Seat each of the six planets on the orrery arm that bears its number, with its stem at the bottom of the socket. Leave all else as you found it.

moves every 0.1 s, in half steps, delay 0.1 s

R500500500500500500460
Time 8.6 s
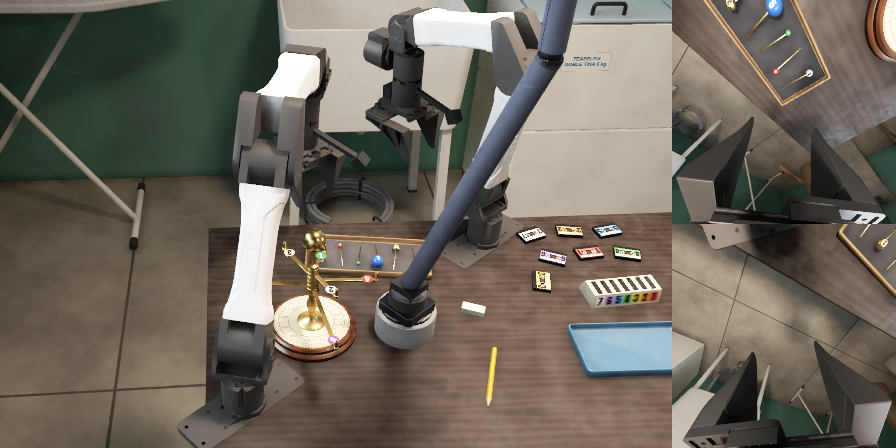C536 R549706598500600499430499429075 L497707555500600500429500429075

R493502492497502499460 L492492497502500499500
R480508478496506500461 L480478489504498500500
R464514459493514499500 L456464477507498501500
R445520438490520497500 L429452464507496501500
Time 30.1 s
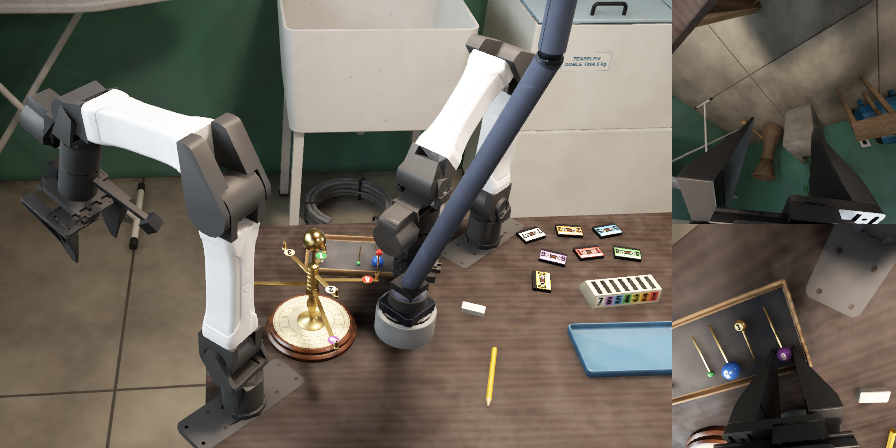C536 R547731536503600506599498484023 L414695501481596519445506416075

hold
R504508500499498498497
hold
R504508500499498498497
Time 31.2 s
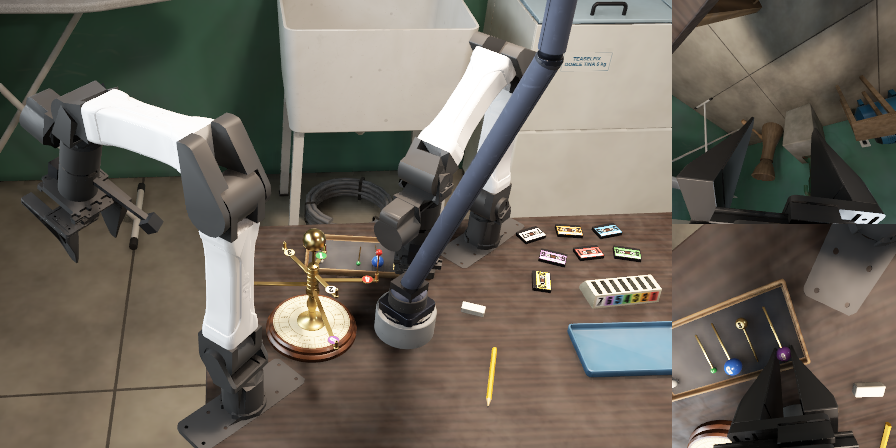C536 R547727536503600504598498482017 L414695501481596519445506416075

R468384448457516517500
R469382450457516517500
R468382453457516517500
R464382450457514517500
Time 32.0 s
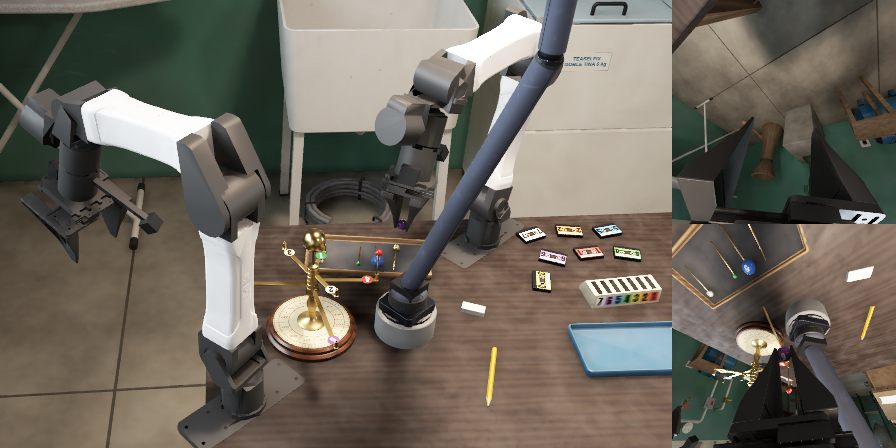C536 R535693519481590462594506467017 L414695501481596519445506416075

R436392407465512525500
R437402398466510522500
R436416394466510522500
R436424390465510521500
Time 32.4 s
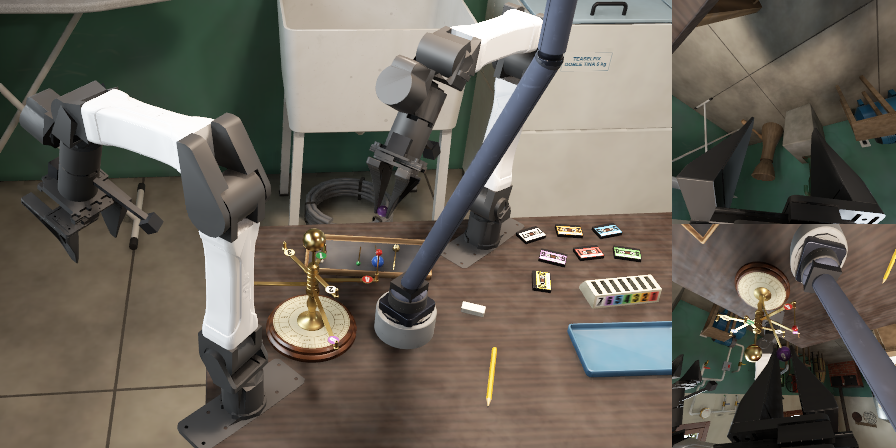C536 R524674503464576445590512458017 L414695501481596519445506416075

R436434384464510519500
R437444377462510518500
R442466373461510516500
R447486375460508514500
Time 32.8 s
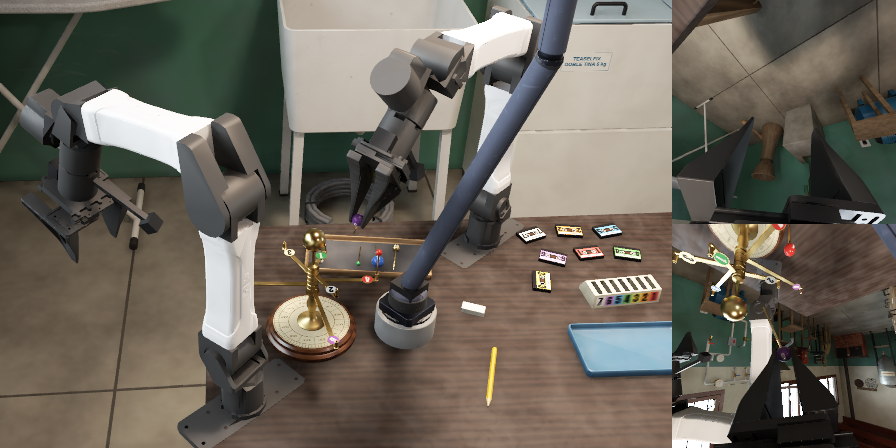C536 R514665487455562436586512451017 L414695501481596519445506416075

R455498384460508512500
R466508400459506510500
R478524418460502508500
R486534432462498507500
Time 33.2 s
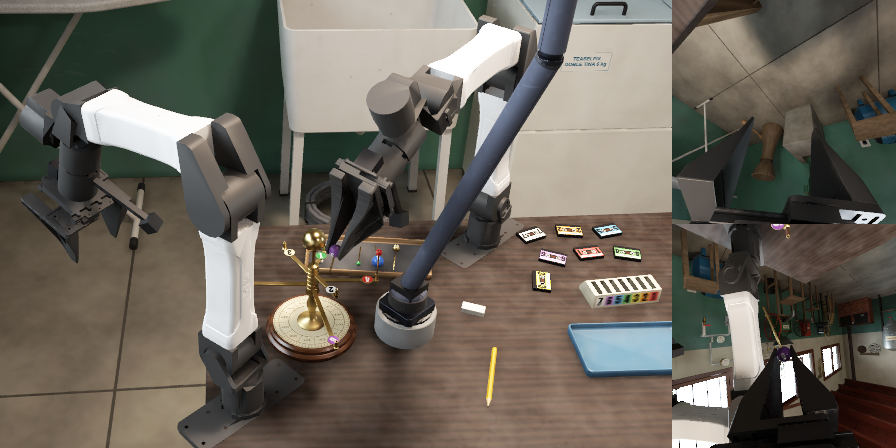C536 R506664466447539425583505444017 L414695501481596519445506416075

R496534454464498506500
R506530472464498506500
R513538490465500504500
R519544505465502499500
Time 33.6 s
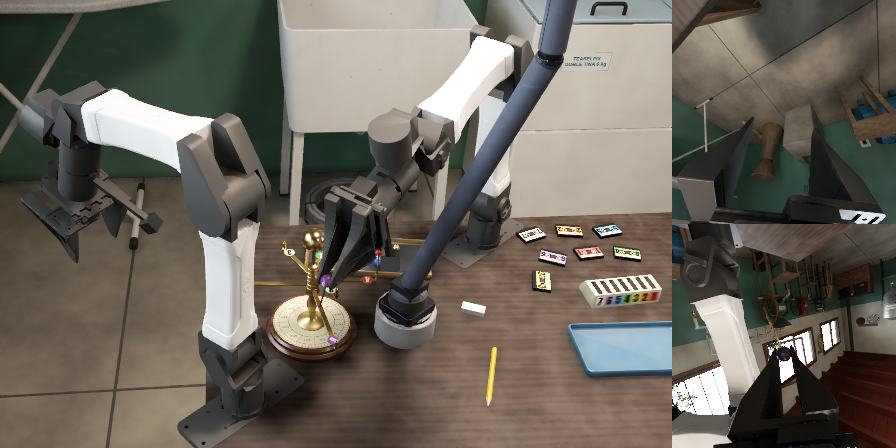C536 R504668459445523419583498444017 L414695501481596519445506416075

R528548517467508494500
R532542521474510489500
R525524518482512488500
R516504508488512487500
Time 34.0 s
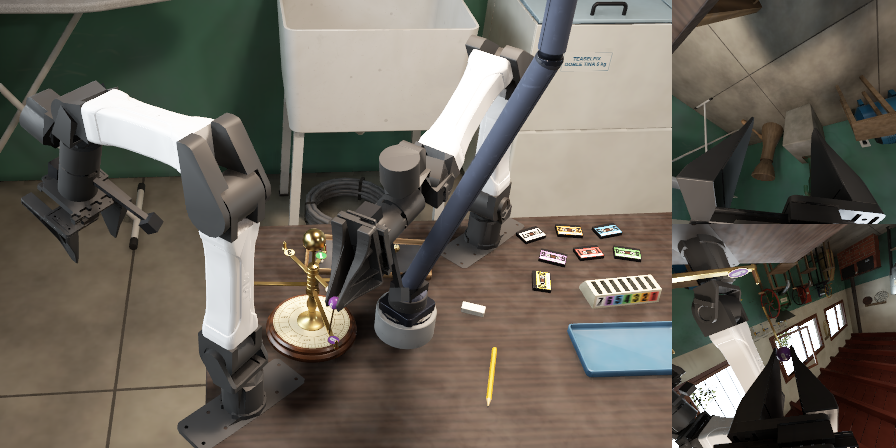C536 R507680461442513419580486441017 L414695501481596519445506416075

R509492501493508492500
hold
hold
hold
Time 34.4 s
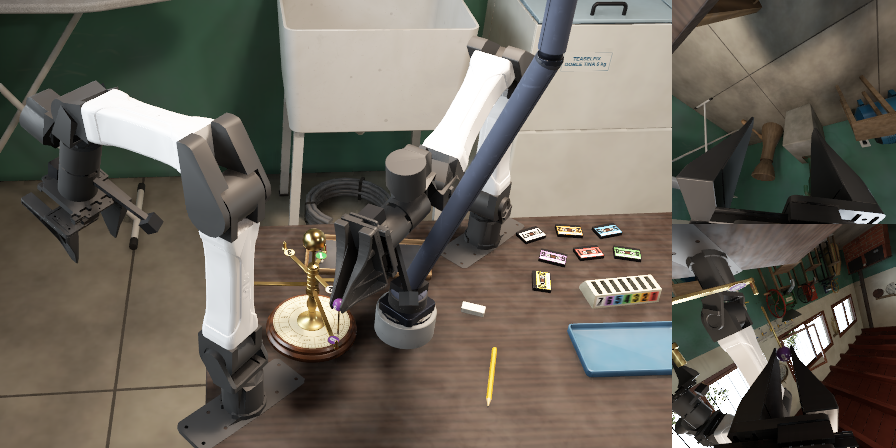C536 R509682462439514422575479438017 L414695501481596519445506416075

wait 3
R501498502494502502500
R500504504493502503500
R502506506489502505500
R502504506487502505500
R501502508487504505500
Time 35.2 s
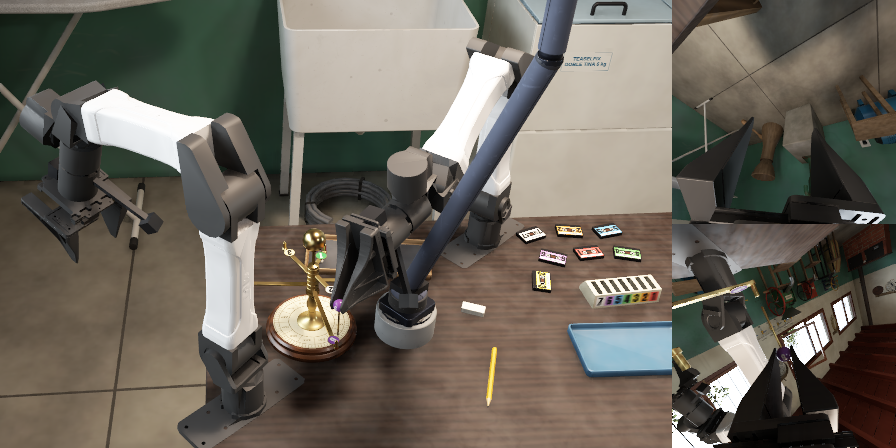C536 R509682462439512422575479438017 L414695501481596519445506416075

R504500505489502505500
hold
hold
hold
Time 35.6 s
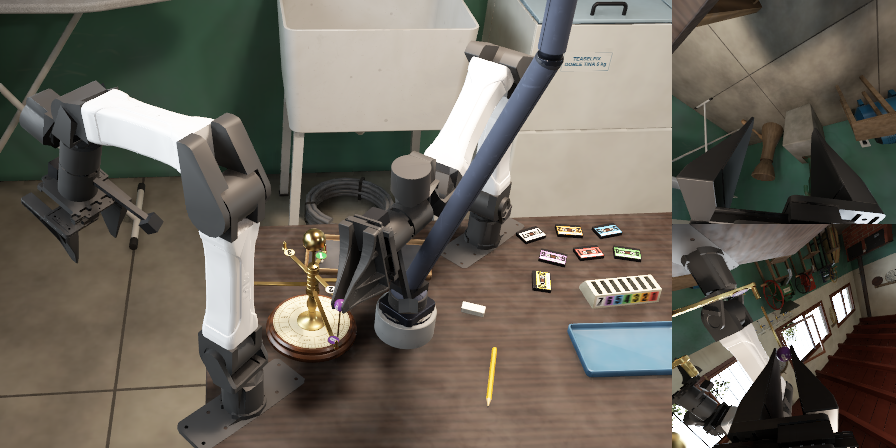C536 R509683463438505422576478438017 L414695501481596519445506416075

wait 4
R497498497498500501500
R495498493
R495500489
R494498491498500501500
hold
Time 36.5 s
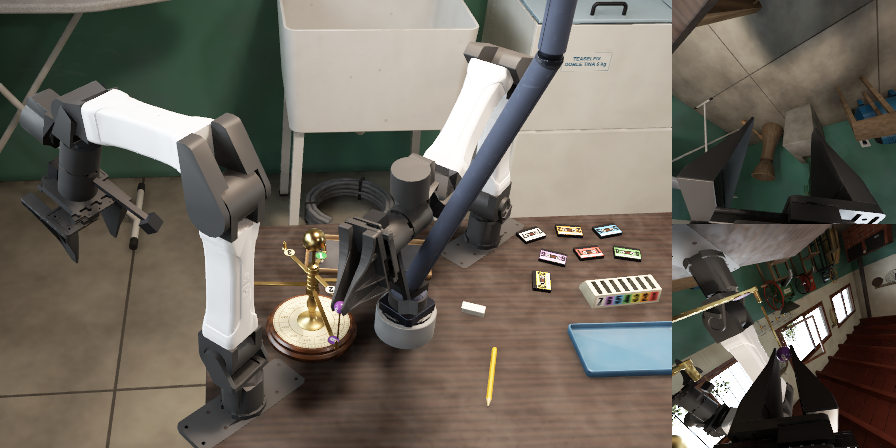C536 R509684463438506422576478438017 L414695501481596519445506416075

hold
hold
hold
hold
hold
hold
R498486494
R498484496495500504500
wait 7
R499486498
R500484500
hold
R502484499
hold
hold
hold
hold
hold
R499494498498500501496
R499504498500500500509
R500510496502500499500
R498514496
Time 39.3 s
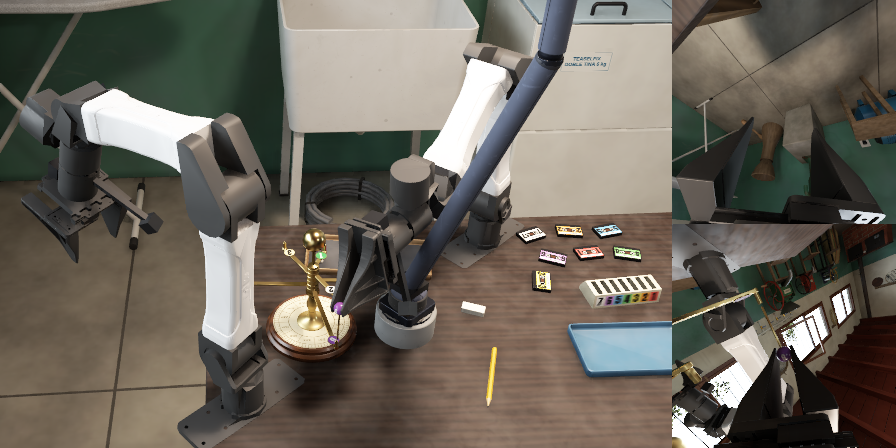C536 R509684463438506422576478438017 L414695501481596519445506416075

R496518495504500498500
R496520495504500498500
R498522496503500497500
R499522498505500496500
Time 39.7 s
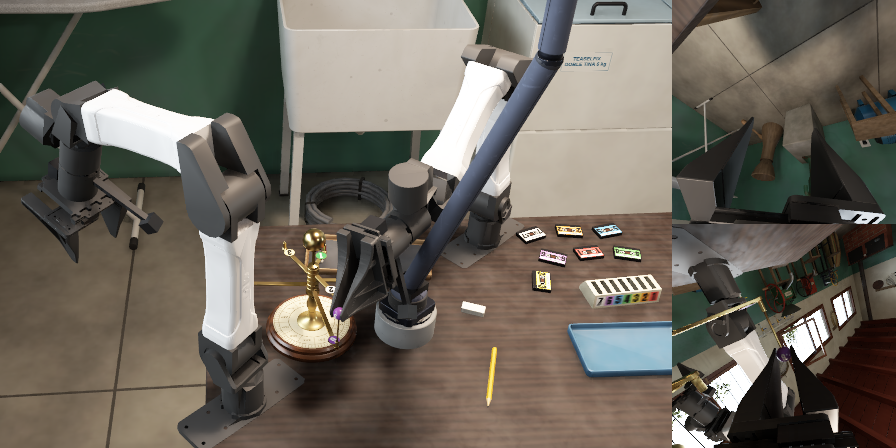C536 R509687463438508422575478438017 L414695501481596519445506416075

R499520498
hold
hold
hold
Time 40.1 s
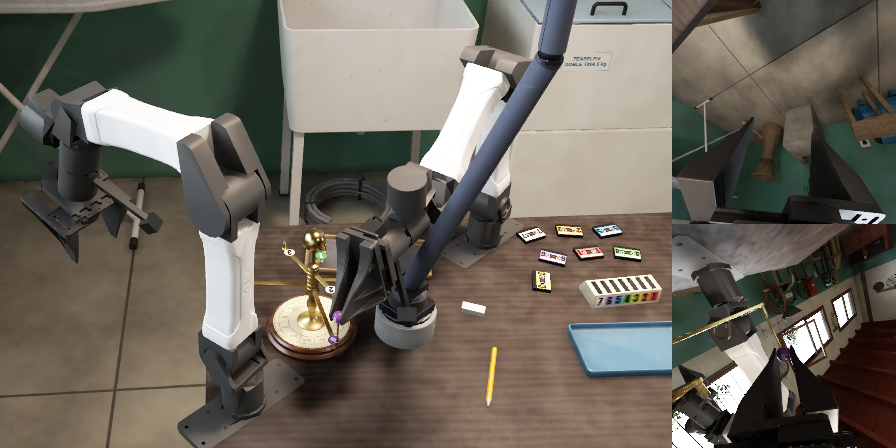C536 R508688462438509422575478438017 L414695501481596519445506416075

hold
R500508500502500499513
R499506498
hold
hold
